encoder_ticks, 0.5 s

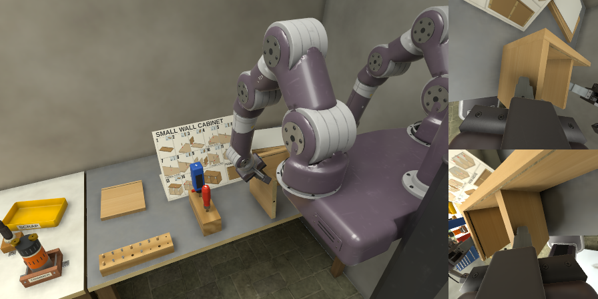R joints 9 39 80 47 81 33 -74, 429 -124 964, 20 51 -83, -15 -83 -54, 0. L joints 4 37 88 41 100 34 -93, 434 88 965, 31 -53 -79, 1 -83 56, 0. Torso joints 967. Base. Camera -281 509 1659, 76 -30 -57, -38 -93 -2
2148,2495,2957,2578,2974,2422,1209,0,2088,2467,3055,2520,3184,2436,987,0,967,0,0,2048

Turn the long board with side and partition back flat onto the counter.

2138,2498,2806,2712,2783,2465,1460,0,2080,2444,2900,2690,2981,2439,1245,0,968,0,0,2048
